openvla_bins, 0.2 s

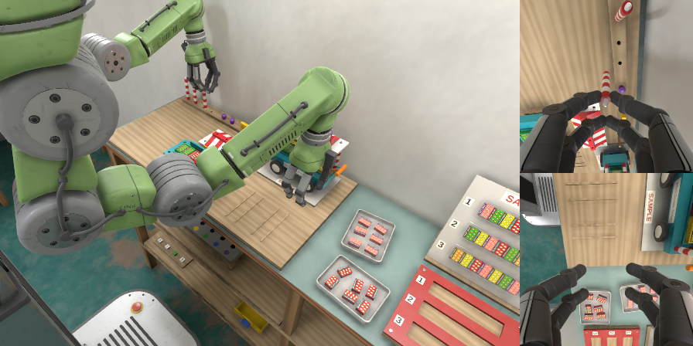R 103 37 783, -4 72 69, 65 -51 57, 51, tips 18 -33 147, 18 34 147, -18 33 147, -18 -33 147. L -176 -283 1132, 11 81 58, 75 -45 49, 7, tips 18 10 146, 18 -13 146, -18 -6 146, -18 5 146. Base. Camera 732, 4 -72 -69

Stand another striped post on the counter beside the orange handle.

128 128 128 128 128 128 102 128 128 128 128 128 128 128 128 128 128 128 128 134 140 110 129 138 137 0 128 128 128 128 128 128 128 128 128 128 128 128 128 128 128
